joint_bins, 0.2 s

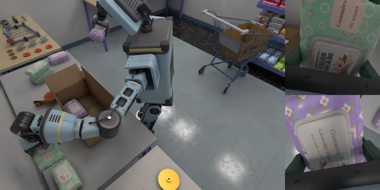R joints 101 57 -70 114 86 -100 -35, 446 -286 427, 30 0 -95, 95 0 30, 97. L joints 85 84 -65 73 85 -101 -52, 363 672 348, 2 0 -100, 64 77 1, 94. Torso joints 515. Base. Camera -146 945 1098, 13 -67 -73, -98 -19 -1

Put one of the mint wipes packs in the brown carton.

128 128 128 128 128 128 128 215 145 121 142 133 119 100 131 209 128 128 128 128
